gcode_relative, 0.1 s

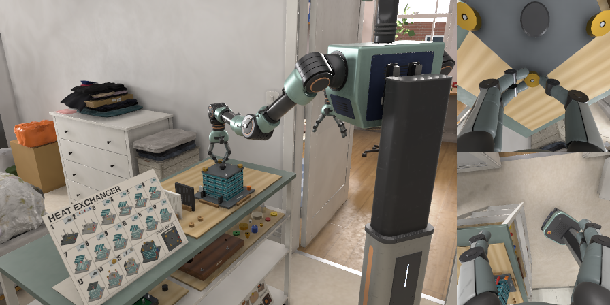R 583 -168 226, -1 -1 -100, -83 -56 1, 126, tips 0 -80 143, 12 78 144, -12 79 144. L 597 408 157, 0 0 -100, 16 99 0, 15, tips 0 16 145, 12 -16 146, -12 -15 146. Base. Camera -940 847 759, 90 -28 -33, -31 -95 -3

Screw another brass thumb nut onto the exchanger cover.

T2 G91 G1 X0.3 Y-0.5 Z-0.5 A0.0 B0.1 C-12.0 S0.0
